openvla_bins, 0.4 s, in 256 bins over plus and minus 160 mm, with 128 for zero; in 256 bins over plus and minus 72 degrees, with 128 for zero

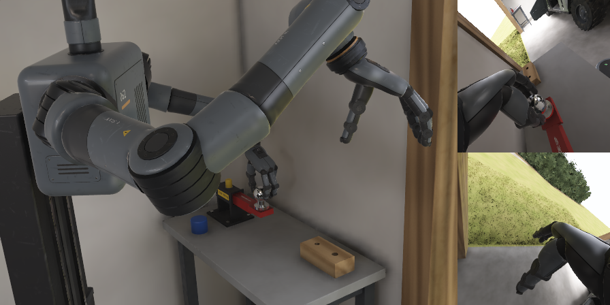R 253 -29 938, 7 94 33, 99 -4 -10, 96, tips 17 -13 122, 29 106 123, 6 107 125, -18 107 121. L 99 119 1749, 6 93 35, -62 -24 75, 47, tips 17 -13 124, 26 -77 125, 6 -76 125, -14 -43 56. Base. Camera 1713, -7 -94 -33

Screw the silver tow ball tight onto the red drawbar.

128 128 128 128 128 128 255 128 128 128 128 128 128 128 128 128 128 128 128 129 128 128 124 71 107 127 127 127 128 128 128 128 128 126 128 128 129 133 128 128 128
